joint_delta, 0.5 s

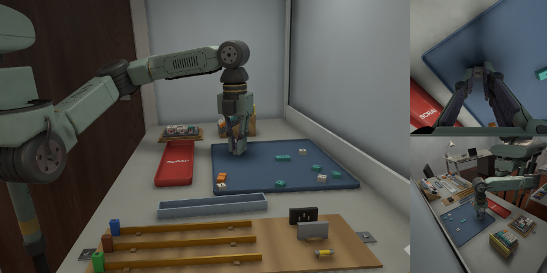R joints -73 108 80 99 70 96 -83, 689 172 28, 1 0 -100, 82 -58 0, 16. Torso joints 503. Base. Camera 561 -579 288, 5 96 -29, 100 -7 -6

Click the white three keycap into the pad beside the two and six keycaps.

R501509491489490510505484 B500500500
